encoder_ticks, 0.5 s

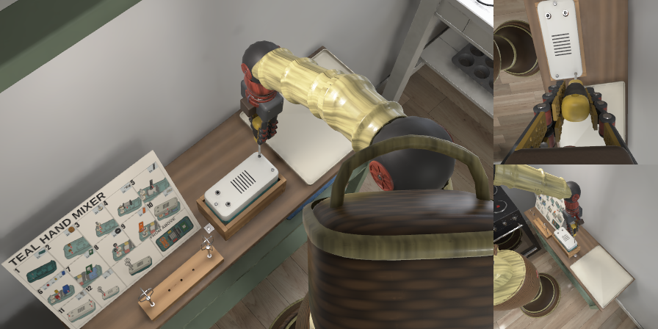R joints -13 1 28 98 0 53 -94, 529 112 294, 1 0 -100, 96 29 1, 30. Torso joints 315. Base. Camera -38 339 1439, 39 -13 -91, -33 -94 -1
1904,2054,2370,3159,2046,2646,976,30,315,0,0,2048

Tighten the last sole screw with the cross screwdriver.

1907,2057,2372,3157,2049,2641,1761,21,315,0,0,2048
